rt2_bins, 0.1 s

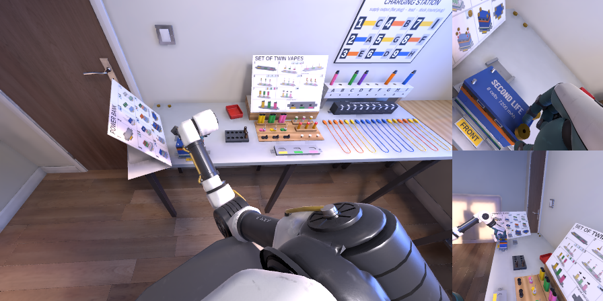R 579 -234 102, 1 -1 -100, 97 -25 2, 14, tips 13 27 124, 17 66 125, 7 45 78, -10 40 69, -21 39 62. Base. Head -32 47. Camera 77 -45 646, 55 -36 -75, -53 -85 2

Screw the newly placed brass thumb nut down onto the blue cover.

0 128 128 128 128 128 128 238 126 130 128 131 126 128 128 128 128 128 128 128 128 128 128 128 128 128 128 128
